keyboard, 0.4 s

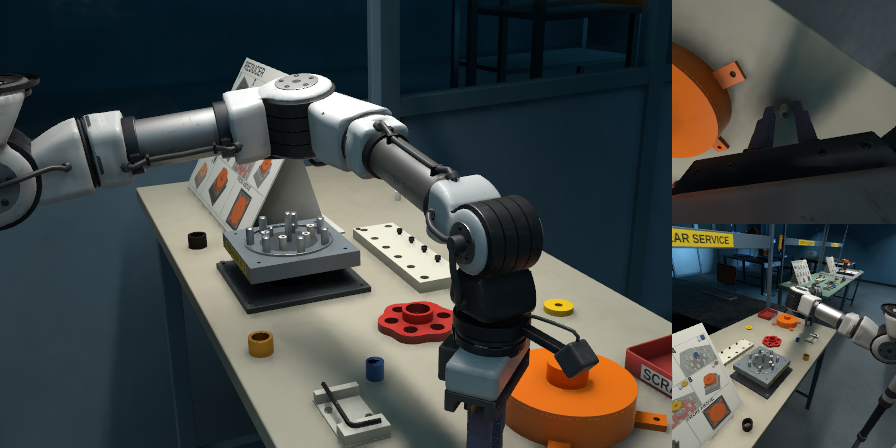R 131 469 663, 0 100 1, -47 0 -88, 26. Base. Camera 490, -1 33 94, 100 3 0

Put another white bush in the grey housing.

> x20
